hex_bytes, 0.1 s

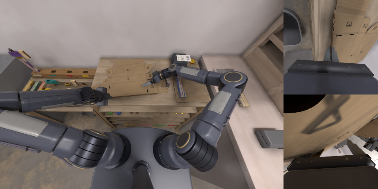R 34 647 491, -82 57 2, -31 -42 -85, 110. L -219 636 344, 22 88 42, -8 -41 91, 3. Base. Head 1 60. Camera 693, 0 86 50, 100 0 0

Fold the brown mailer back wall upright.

84F7F57F880B7F46A00DF8097EC82A80483981AFFF800800800800800
